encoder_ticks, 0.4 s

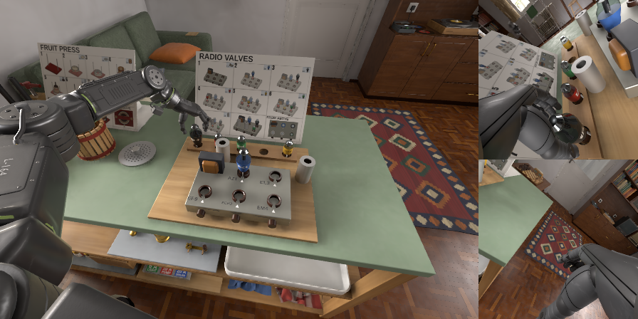R joints 16 142 -48 129 -38 11 159, 348 -449 184, 0 0 -100, 100 0 0, 81, tips 13 -10 103, 18 89 104, 3 90 105, -11 90 102, -24 88 86. L joints 87 53 -96 58 125 -60 -60, 615 354 95, 0 0 -100, -57 82 0, 55, tips 13 -5 105, 18 -74 106, 4 -73 106, -10 -73 102, -23 -74 92. Torso joints 664. Base. Head 19 46. Camera 129 26 535, 66 23 -72, 32 -95 0
2226,3660,1499,3515,1619,2169,3858,81,13,-10,103,18,89,104,3,90,105,-11,90,102,-24,88,86,3041,2651,956,2713,3466,1362,1362,55,13,-5,105,18,-74,106,4,-73,106,-10,-73,102,-23,-74,92,664,0,0,2048,2264,2571

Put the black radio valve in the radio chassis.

2226,3660,1499,3516,1619,2169,3857,81,13,-10,103,18,89,104,3,90,105,-11,90,102,-24,88,86,3025,2647,961,2707,3467,1373,1353,44,13,-11,105,18,-70,106,4,-64,106,-10,-65,102,-23,-67,92,664,0,0,2048,2264,2571
